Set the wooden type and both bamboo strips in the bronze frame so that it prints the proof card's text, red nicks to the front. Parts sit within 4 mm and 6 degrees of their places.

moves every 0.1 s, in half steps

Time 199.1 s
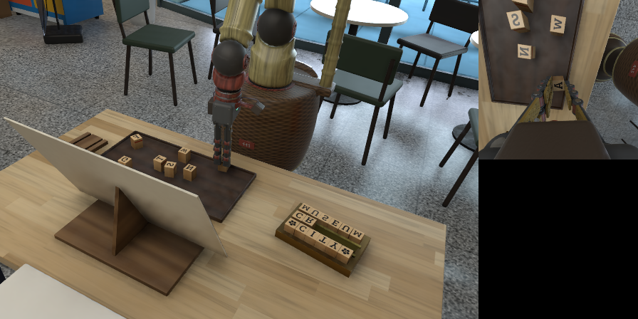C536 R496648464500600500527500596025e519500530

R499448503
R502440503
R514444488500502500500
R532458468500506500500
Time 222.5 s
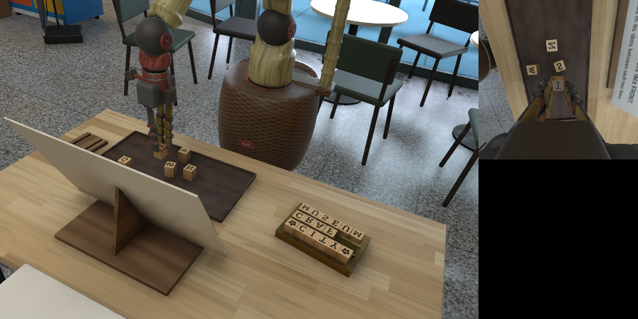C536 R454638461500600499454499411025e502502529

R574474459500472500500
R598476444500464500500
R613480439500458500500
R618484435499456498500
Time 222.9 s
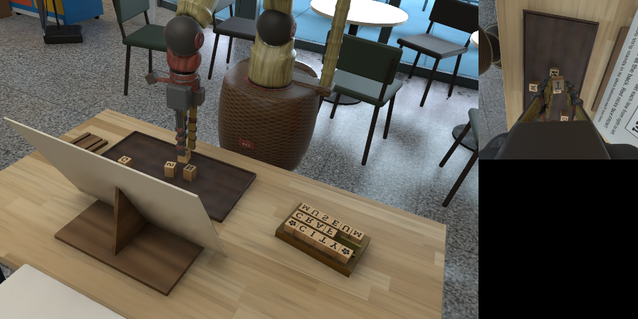C536 R473634450499600500478500403025e511501526

R619486432499456498500
R619490432501456497500
R620494434499454496500
R620496434498454497500
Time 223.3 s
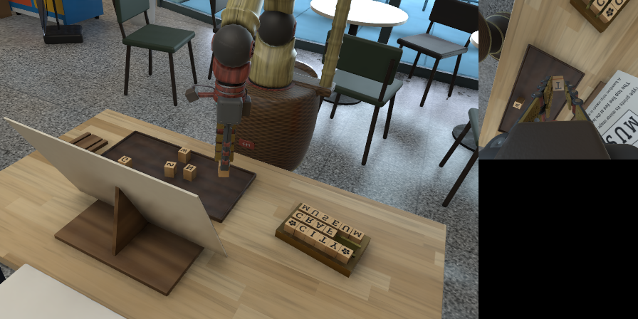C536 R499632435499600501511501401025e520502519

R620496434498456497500
R620498434499456498500
R619502432499454498500
R619504432498454497500
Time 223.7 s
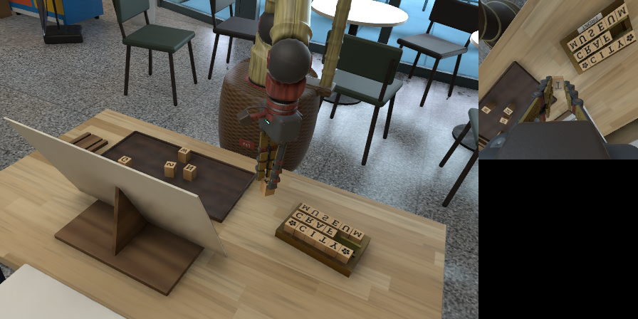C536 R522632422499600501539501408025e531507509

R617506433498456497500
R614508436499458498500
R604510440499460498500
R593512448498464497500
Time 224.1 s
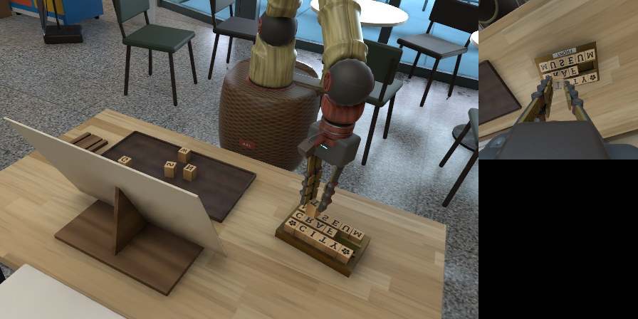C536 R550635406499600501569502428025e542515498

R574514459498472497500
R554514470498480497500
R534512482498486497500
R518510490497492499500
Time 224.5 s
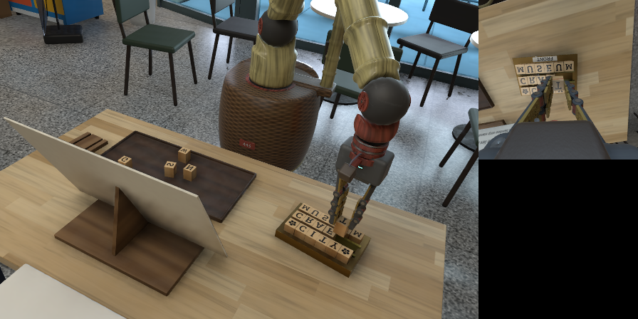C536 R563638398500600501581500441025e547521492

R506506498
hold
hold
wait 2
R497496502
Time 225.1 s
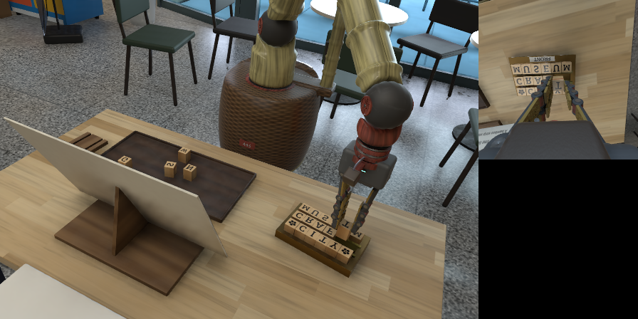C536 R564640398500600500581500442025e548522492

hold
hold
R498494504
hold
hold
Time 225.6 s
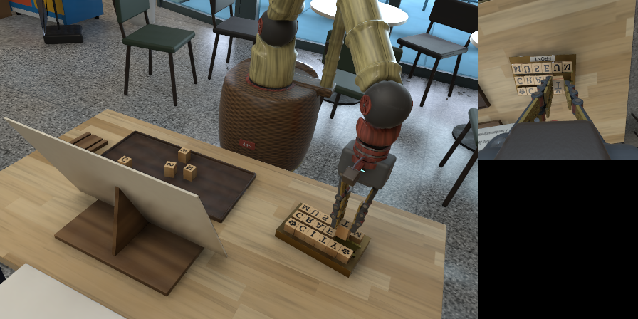C536 R564639398500600500581500442025e548522492

hold
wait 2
R499502503502500499500
R499508503
R499516503
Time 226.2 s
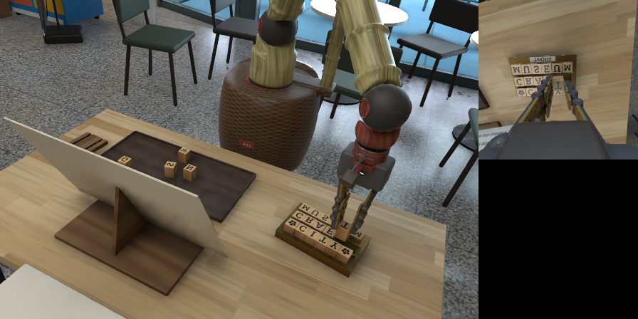C536 R564641398500600501581500442025e548523491

R499518503
R499524503
R499526503
R496518505
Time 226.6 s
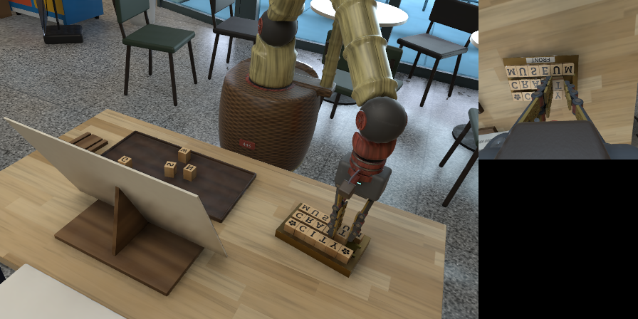C536 R564647398500600501581500442025e548526489

R495506506
hold
hold
R499498503
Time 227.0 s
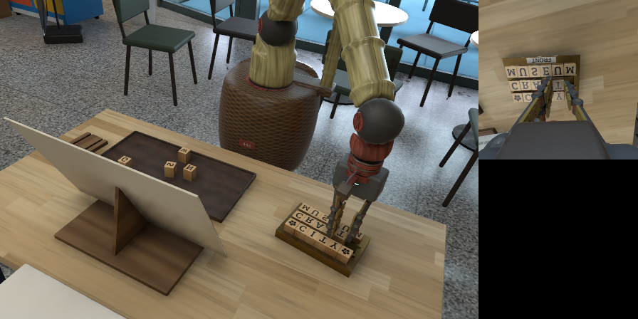C536 R563648398500600500581500442025e548526489

R499500503
R499500503
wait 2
R499496503500500500510
R499496503500500500509
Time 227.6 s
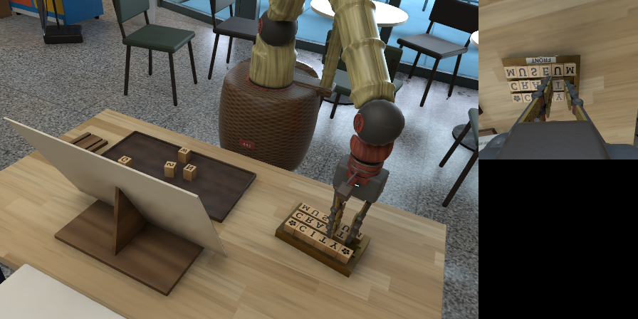C536 R564648398500600501581500442025e548526489

hold
hold
hold
hold
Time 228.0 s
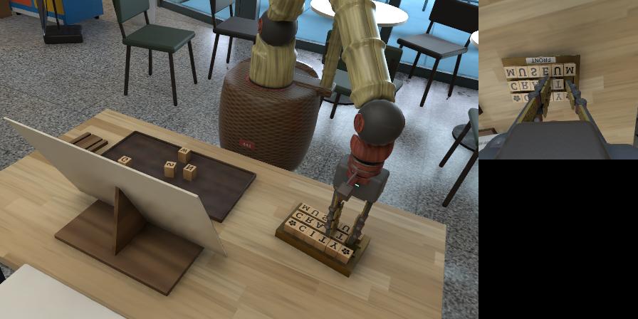C536 R564648398500600501581500442034e548526489

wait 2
R498486504500500500503
R493474505500504500500
R477464513499516498500
R458466527499532498500
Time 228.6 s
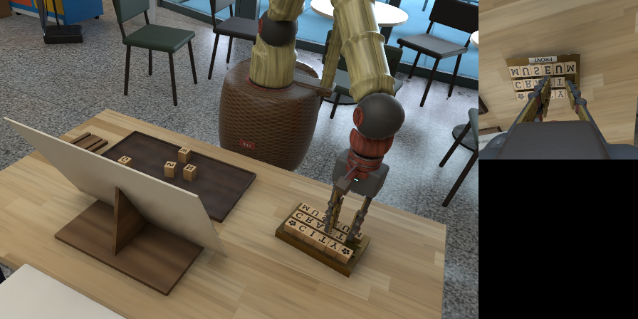C536 R562644399500600500578500437035e547523491

R432470542500550500500
R412472552501564502500
R397474559501576502500
R387480566501584502500
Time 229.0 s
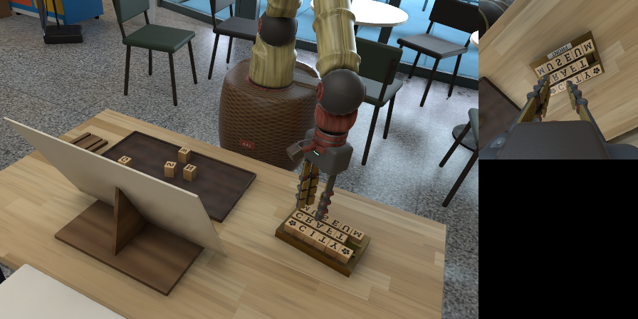C536 R544639409501600500542500409037e538514500

R384484568501586502500
R383486567501586502500
R383488567501586502500
R381492568501588502500
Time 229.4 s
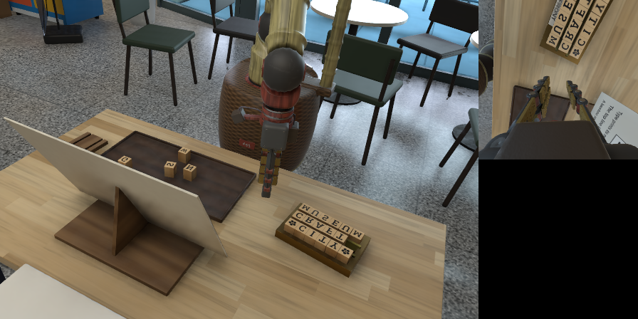C536 R519636423501600499479500402037e527507511

R383496569501588502500
R383498567501588502500
R383500567501586502500
R383502567501586502500
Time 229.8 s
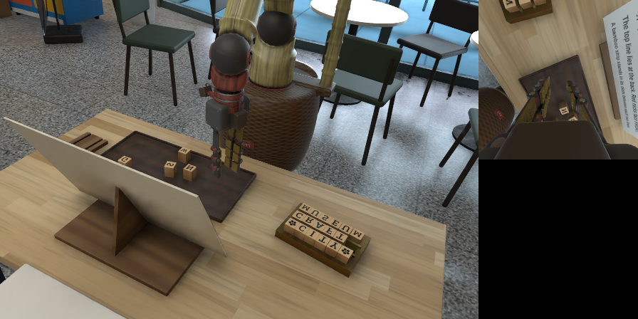C536 R493636438501600499423500436037e517503519

R387506566503582501500
R395508559502578503500
R407512552502568503500
R421514545501558502500
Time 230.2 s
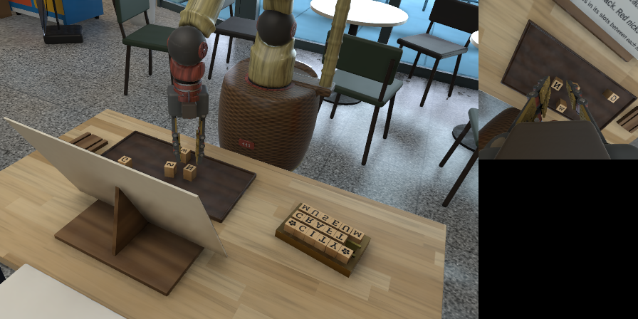C536 R473638449500600500401500483037e508503524

R437516536501546502500
R453516527501534502500
R471514518501520502500
R485510510501510502500
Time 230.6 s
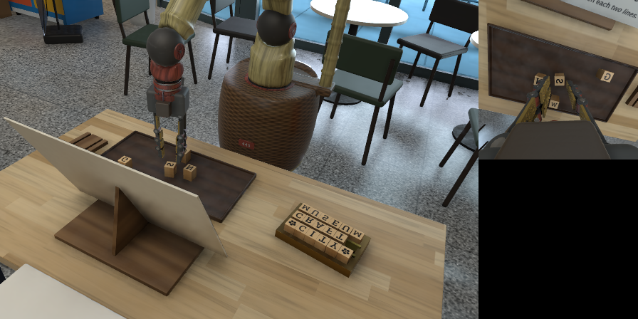C536 R460643456501600500401501515037e503504524

R496504505499504503500
Re501514497
R501498502500500500500
hold
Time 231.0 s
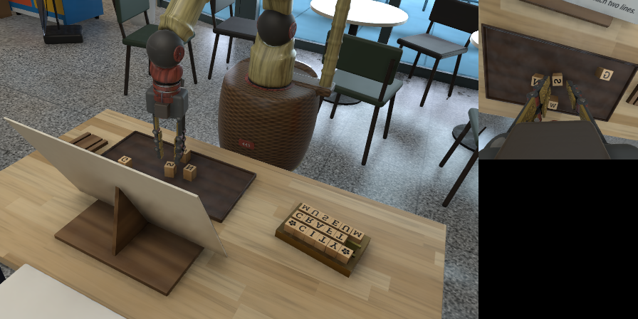C536 R460644457500600500402500517037e503505525

hold
hold
hold
R501496502
R503496501
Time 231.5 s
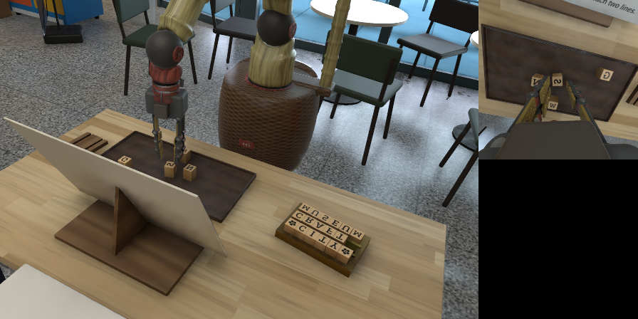C536 R460644456500600500402500517037e503505524

hold
hold
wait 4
R499506503
R501516504
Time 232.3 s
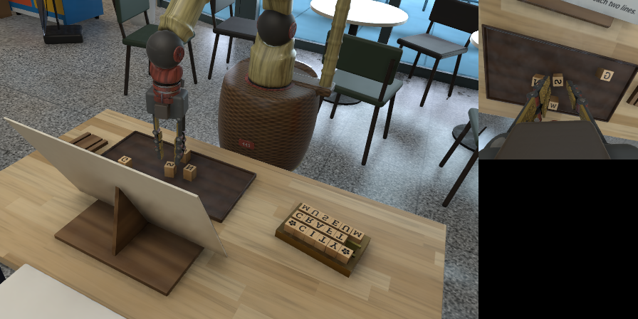C536 R460644456500600500401500517037e503506524

R502524503
R501524502500502500463
R500518500
R499508503
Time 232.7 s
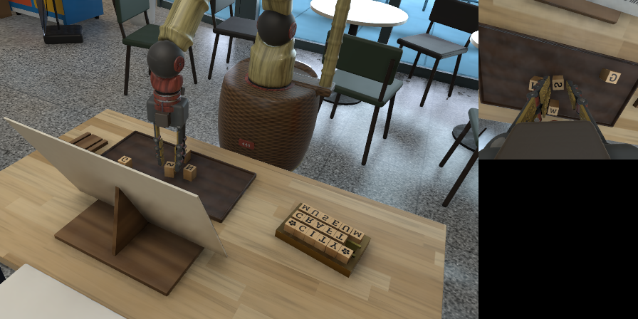C536 R460650456500600500402500518037e501508522

hold
hold
hold
R500498500
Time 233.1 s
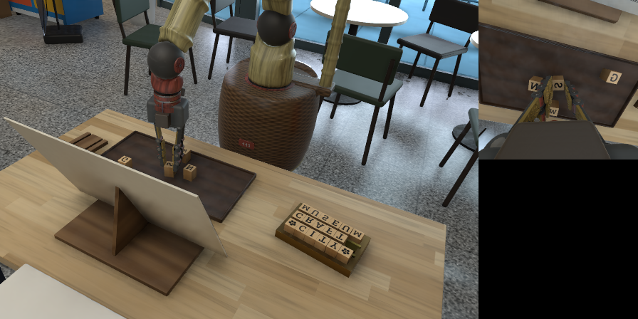C536 R460650457500600500402500518026e501508522

hold
hold
hold
R499484503
